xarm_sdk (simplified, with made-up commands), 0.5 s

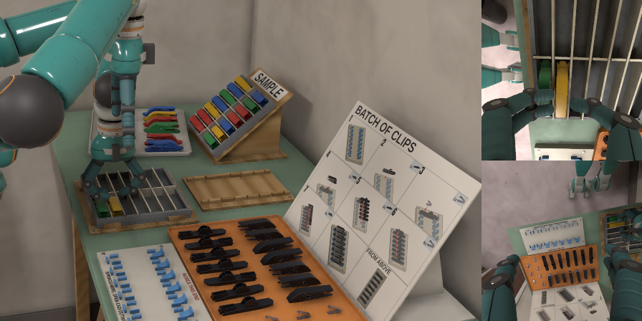R 382 -256 1112, 0 0 -100, 0 100 0, 126, tips 0 -75 146, 12 74 147, -12 74 147. L 372 10 846, 0 0 -100, 99 11 0, 20, tips 0 19 129, 12 -18 131, -12 -18 130. Base. Camera 313 -1398 1545, 21 89 -40, 98 -20 5
right.set_servo_cartesian([381.8, -255.7, 1112.3, 180.0, -0.2, 179.9])
right.set_gripper_position(850)
right.move_thumb(0.0, -74.9, 145.6)
right.move_index(11.5, 73.7, 146.7)
right.move_middle(-11.5, 73.6, 146.7)
left.set_servo_cartesian([372.0, 10.4, 846.3, -180.0, 0.1, 96.5])
left.set_gripper_position(136)
left.move_thumb(0.0, 19.4, 129.2)
left.move_index(11.5, -17.9, 130.5)
left.move_middle(-11.5, -17.8, 130.4)
base.move(0.0, 0.0, 0.0)

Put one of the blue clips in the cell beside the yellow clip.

right.set_servo_cartesian([381.8, -255.2, 1112.5, 180.0, -0.2, 179.9])
right.move_index(11.5, 73.6, 146.8)
left.set_servo_cartesian([376.4, 111.4, 854.2, -180.1, 0.3, 75.6])
left.set_gripper_position(139)
left.move_thumb(0.0, 19.3, 129.2)
left.move_index(11.5, -18.1, 130.2)
left.move_middle(-11.5, -17.9, 130.3)
